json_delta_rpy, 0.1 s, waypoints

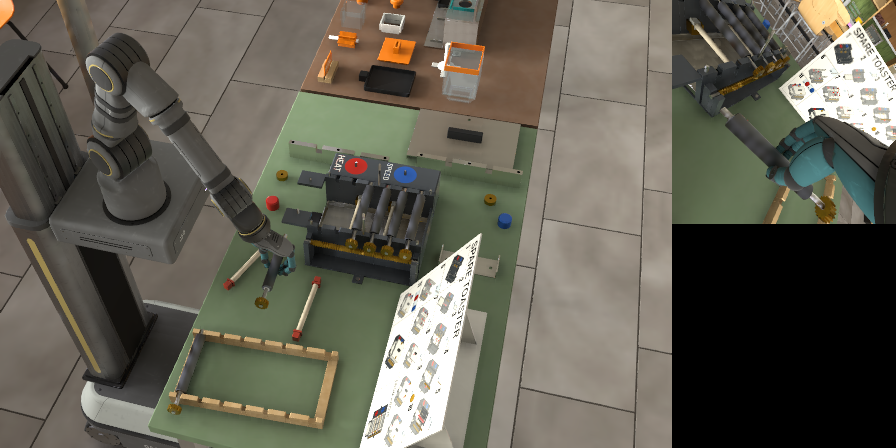R 403 -81 145, -20 -4 -98, 98 4 -21, 16, tips 13 24 104, 18 53 105, 4 53 105. Base. Camera 823 -992 1458, -19 61 -77, 96 26 -3

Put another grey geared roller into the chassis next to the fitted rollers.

{"arm": {"position": {"x": 30.1, "y": 78.7, "z": 0.6}, "rotation": {"roll": 0.5, "pitch": -1.5, "yaw": -0.2}, "grip": 0.03, "thumb": {"thumb_x": 1.4, "thumb_y": 16.6, "thumb_z": -5.5}, "index": {"index_x": -0.5, "index_y": -11.6, "index_z": -3.8}, "middle": {"middle_x": -0.4, "middle_y": -6.0, "middle_z": -2.5}}}
